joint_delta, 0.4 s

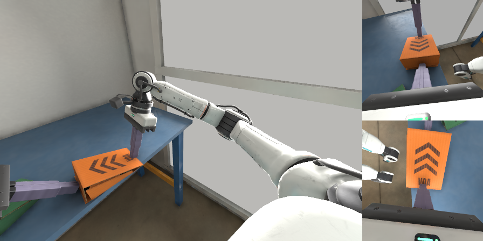R joints 75 33 -55 85 -92 102 -46, 514 -135 837, -2 32 -95, 100 8 1, 0. L joints 88 48 -85 103 -68 54 -33, 488 47 846, 12 -70 -71, -99 -16 0, 0. Torso joints 194. Base. Camera 139 -56 1186, 67 -53 -52, -62 -78 0

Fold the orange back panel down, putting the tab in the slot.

R516490459497487498515500 L510493484494507491498500 T498
